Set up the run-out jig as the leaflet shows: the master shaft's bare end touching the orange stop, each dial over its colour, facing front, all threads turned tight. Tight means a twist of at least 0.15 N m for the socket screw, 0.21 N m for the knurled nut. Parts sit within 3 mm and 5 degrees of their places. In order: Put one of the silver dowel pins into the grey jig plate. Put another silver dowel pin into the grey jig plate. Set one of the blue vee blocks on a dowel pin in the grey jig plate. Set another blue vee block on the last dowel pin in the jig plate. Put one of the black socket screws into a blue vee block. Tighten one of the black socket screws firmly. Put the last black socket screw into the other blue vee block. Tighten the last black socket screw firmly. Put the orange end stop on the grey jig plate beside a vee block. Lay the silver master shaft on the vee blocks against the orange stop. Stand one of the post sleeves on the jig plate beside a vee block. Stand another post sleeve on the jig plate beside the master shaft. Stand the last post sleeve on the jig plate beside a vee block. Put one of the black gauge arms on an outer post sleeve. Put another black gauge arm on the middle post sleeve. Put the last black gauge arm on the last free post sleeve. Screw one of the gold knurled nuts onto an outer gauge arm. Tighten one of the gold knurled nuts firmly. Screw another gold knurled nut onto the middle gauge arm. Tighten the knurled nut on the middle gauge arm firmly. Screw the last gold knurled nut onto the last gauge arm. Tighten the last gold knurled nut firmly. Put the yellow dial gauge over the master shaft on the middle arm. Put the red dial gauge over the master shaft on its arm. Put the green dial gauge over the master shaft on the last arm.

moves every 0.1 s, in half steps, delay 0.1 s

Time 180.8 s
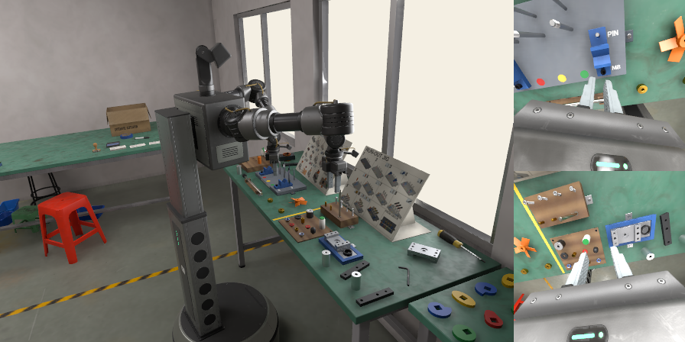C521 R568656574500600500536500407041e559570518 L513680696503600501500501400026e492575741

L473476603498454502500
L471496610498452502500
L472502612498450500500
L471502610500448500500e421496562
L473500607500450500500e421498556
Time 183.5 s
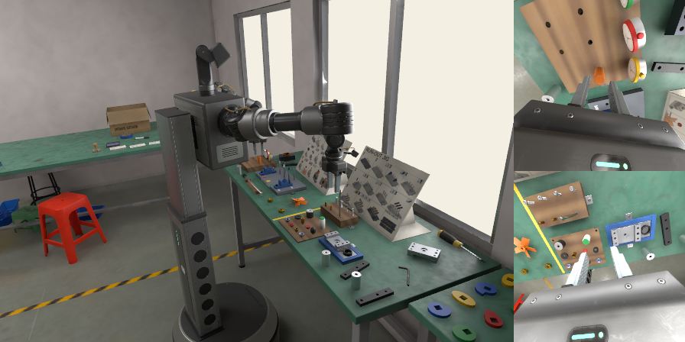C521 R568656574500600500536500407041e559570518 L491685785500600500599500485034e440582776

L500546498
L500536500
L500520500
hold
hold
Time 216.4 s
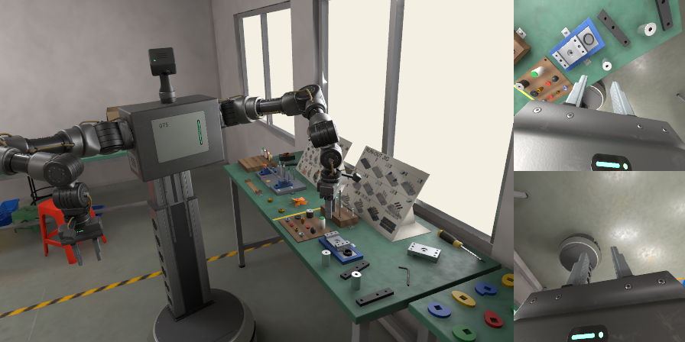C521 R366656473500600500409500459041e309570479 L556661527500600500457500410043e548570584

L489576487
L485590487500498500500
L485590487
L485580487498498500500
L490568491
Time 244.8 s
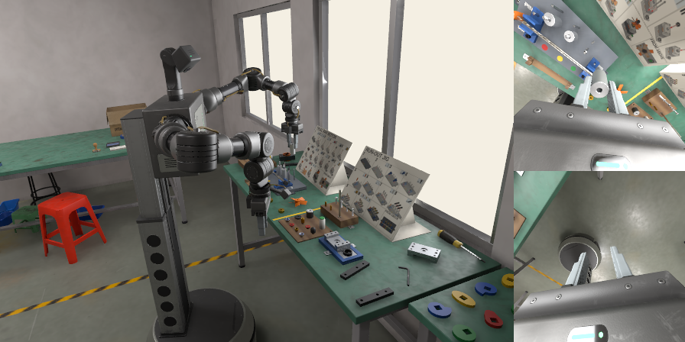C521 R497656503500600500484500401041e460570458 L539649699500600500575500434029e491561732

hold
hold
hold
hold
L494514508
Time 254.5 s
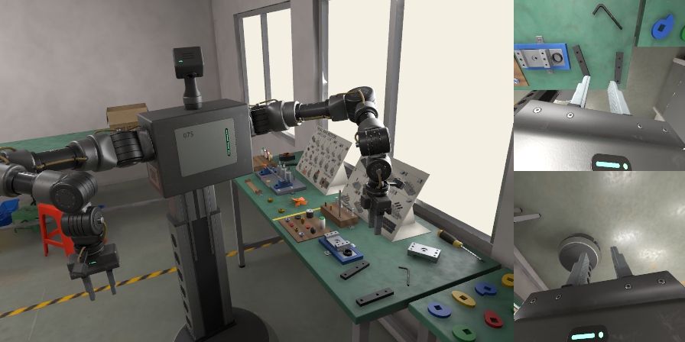C521 R392656432500600501407500464041e335571442 L587658491500600501511501401034e589567547

R500496508 L499496510
R500496506 L499496510
hold
hold
hold
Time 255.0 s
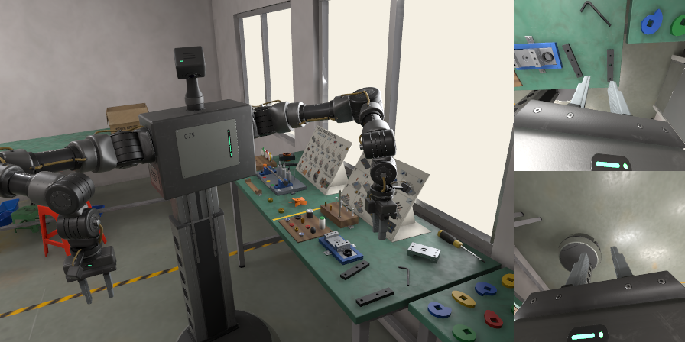C521 R392656431500600500406500465041e335571441 L587657489500600500510500400034e590567545

L500520492500496500500 B500500500
L497538488500490500500
L495564482500484500500
L495584472500480500500
L492598468500478500500
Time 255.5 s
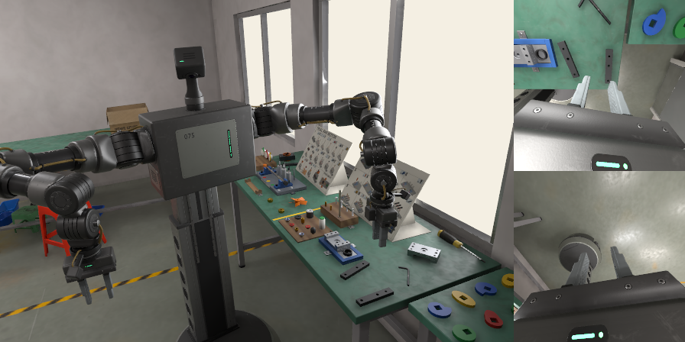C521 R392656431500600500406500465041e335571441 L586666486500600500517500402034e588575540

L492598466500478500500
L493590470498478500500
L495576474498482498500
L497554482498486498500
L497534488500492500500
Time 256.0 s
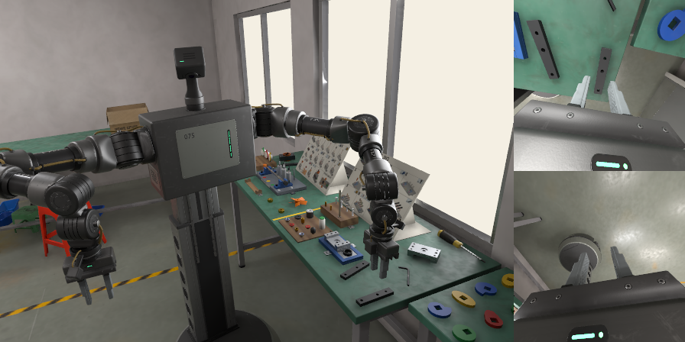C521 R392656431500600500406500465041e335571441 L585689478500600500534500406034e583591531

L500516494500496500500
hold
hold
hold
hold
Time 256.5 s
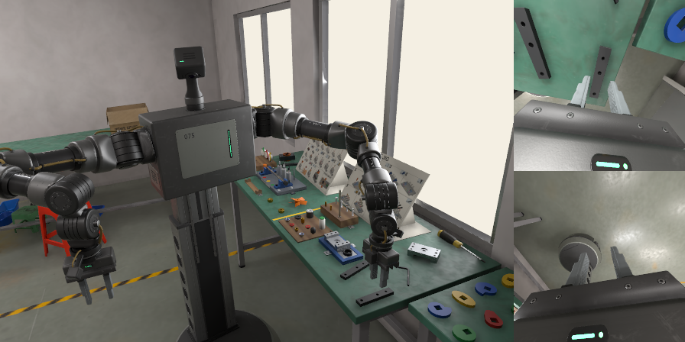C521 R392656431500600500406500465041e335571441 L584692477500600500537500407034e582592530

L500520500
L500544498498500500500e492522492
L500560500
L500558500
L500546500
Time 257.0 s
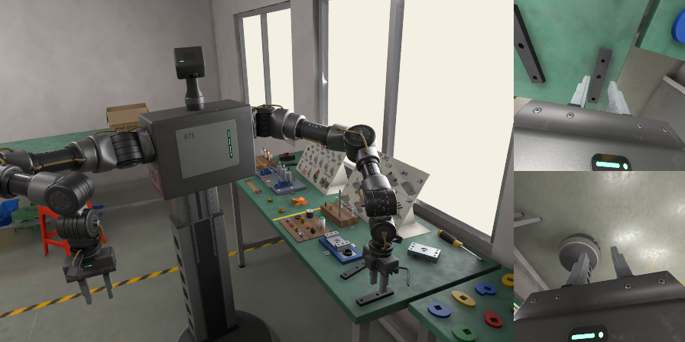C521 R392656431500600500406500465041e335570441 L584701477500600500537500407034e580598528

L500532500
L500516500
hold
hold
L500500502500500498466
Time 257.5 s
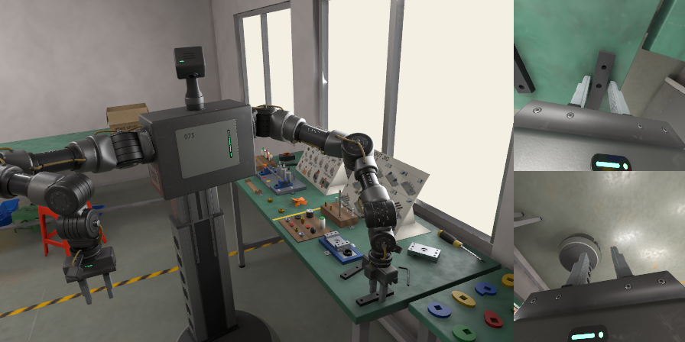C521 R392656431500600500406500465041e335570441 L584706477500600500537500407034e579601527

hold
L500500500
hold
L500496500
L500478500
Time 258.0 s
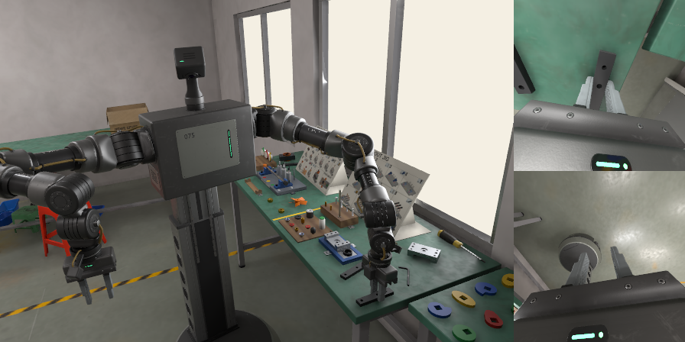C521 R392656431500600500406500465041e335571441 L584706477500600500537499407023e579601527

L500456500
L500428500
L498406502
L500392502
L500390506
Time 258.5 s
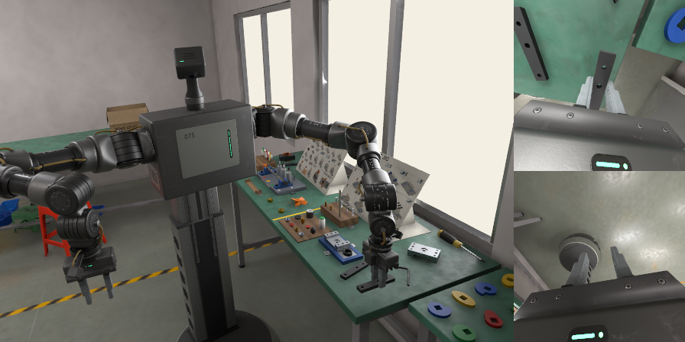C521 R392656431500600500406500465041e335570441 L585688477501600499537499407023e583589531

L503390514500506502500e517426529
L505396528502510502500e520426537
L508404548502516502500e523430551
L513416565502522500500
L516434583500530500500
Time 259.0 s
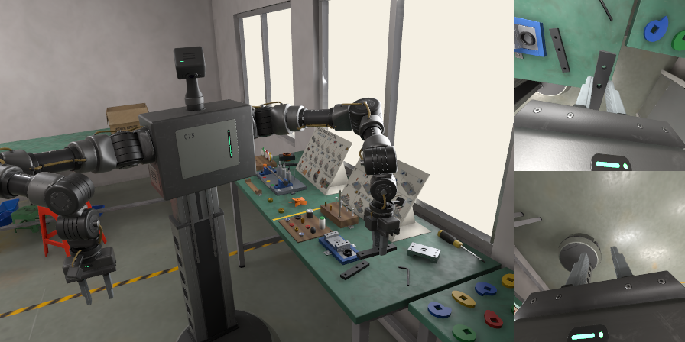C521 R392656431500600500406500465041e335571441 L586663485501600499527499404023e589572543

L519452593500534500500
L519472593500534502500
L518488581502530502500
L513498559502522500500
L508500538502516500500
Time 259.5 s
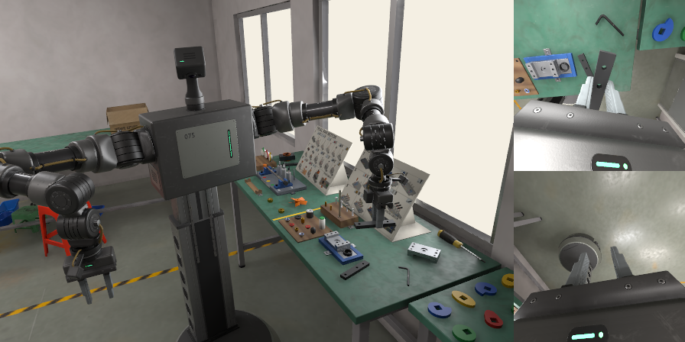C521 R392656431500600500406500465041e335571441 L591657506500600499501499400023e595568563

L501500518
hold
hold
hold
B498500500
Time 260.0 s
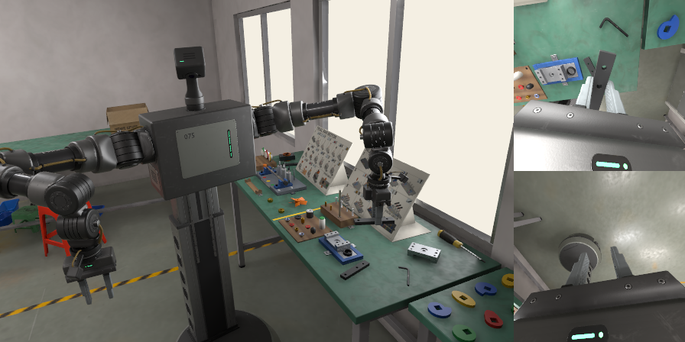C521 R392656431500600500406500465041e335571441 L591657508500600500498500400023e596568565

B492500500
L500498502 B482500500
B472500499
B463500498
B455500498
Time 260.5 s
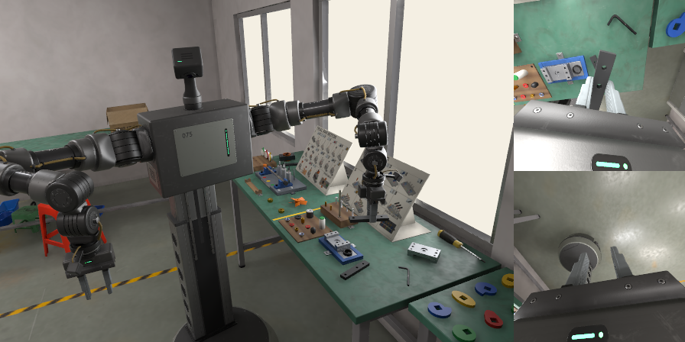C521 R387656440500600500406500465041e330571450 L586657517500600500498500400023e590568575

B448500499
B442500499
B437500499
B432500499
L498498504498500500500 B430500499
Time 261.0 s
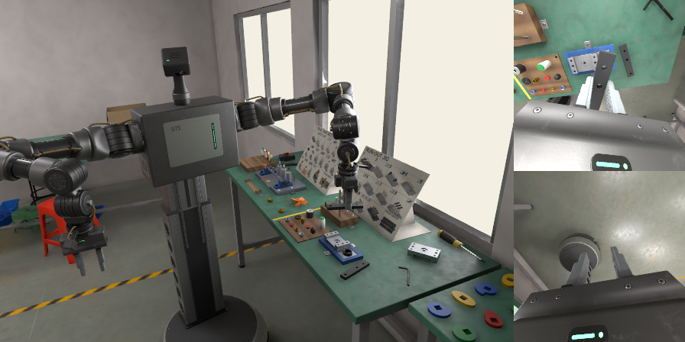C521 R371656467500600500406500465041e314571477 L570657544500600500498500400023e574568601

B427500499
L498498502 B428500499
B430500499
B432500499
B437500499
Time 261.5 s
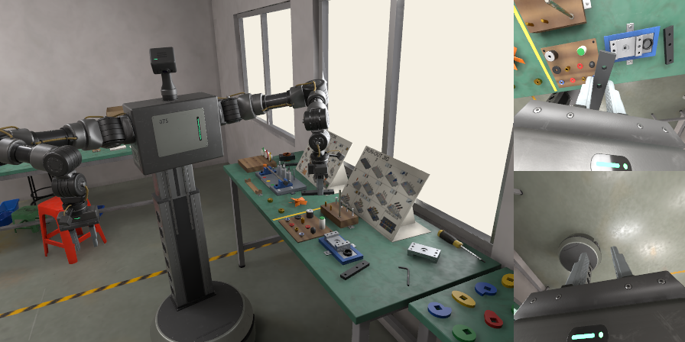C521 R351656499500600500406500465041e294571509 L550657576500600499497499400023e556568633

B443500499
B449500499
B457500499
B465500500
B474500500
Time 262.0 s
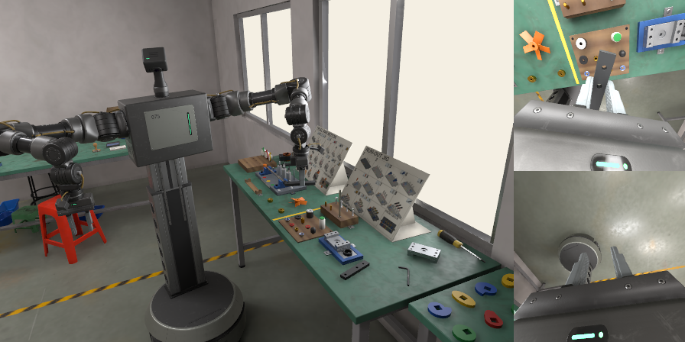C521 R338656521500600500406500466041e281571531 L537656597500600499497499400023e543568654

B484500500
B493500501
B498500507
B500500518
B501500531
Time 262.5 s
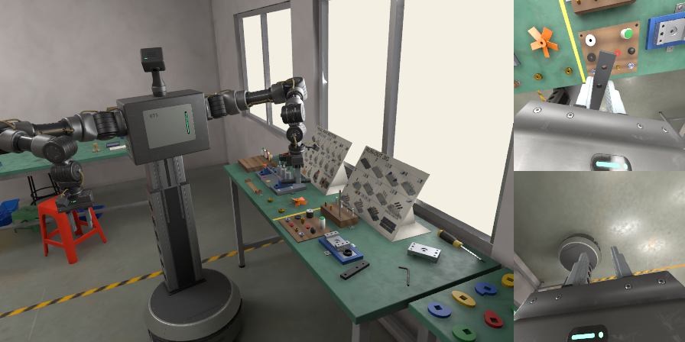C521 R338656524500600500407500464041e281571533 L536657603500600500499500400023e541568661

R502498502 L502500506 B501500543
B500500554
R504498502 L502500504 B500500562
L500498502 B500500569
L500498502 B500500575
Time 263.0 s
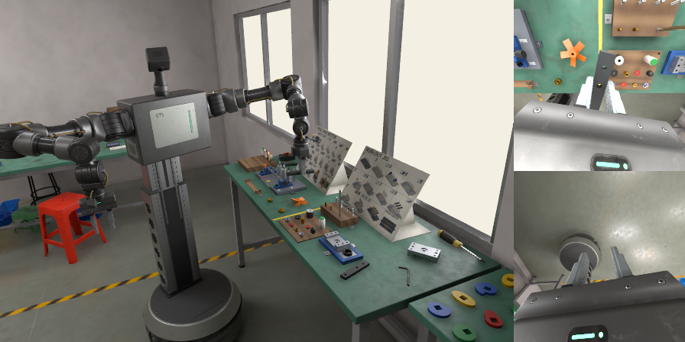C521 R366656517500600500416500446041e309570515 L544657635500600499519499402023e537568692

R500500500 B500500580
B500500580
B500500578
B500500577
B500500573
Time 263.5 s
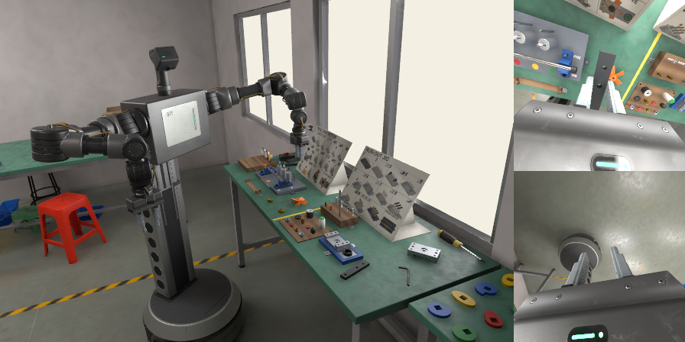C521 R407656518500600500435500424041e353570500 L544657682500600499546499411023e521568735

B500500565
B500500557
R498500500 B500500547
L500498498 B500500536
L500498496 B500500524
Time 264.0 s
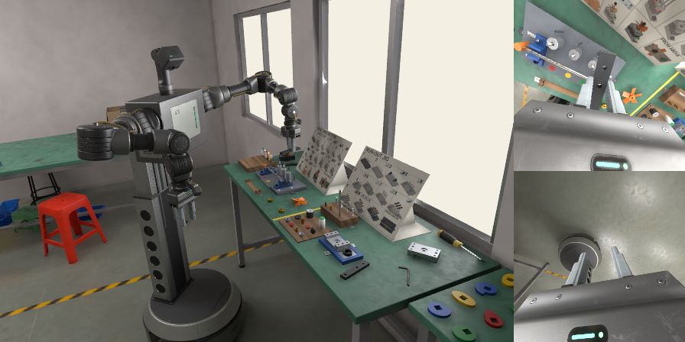C521 R434656526500600500451500413041e384570497 L536657713500600499562499422023e503568760

R498500498 B500500512
R496500496 L500498494
hold
hold
hold
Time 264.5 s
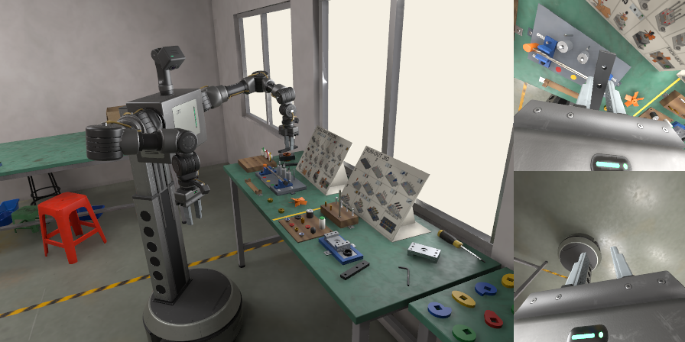C521 R436656526500600500453500412041e387571497 L535656716500600500564499423023e501568762

R500500502
hold
hold
hold
L487498519500508500500
L474500543500516500500
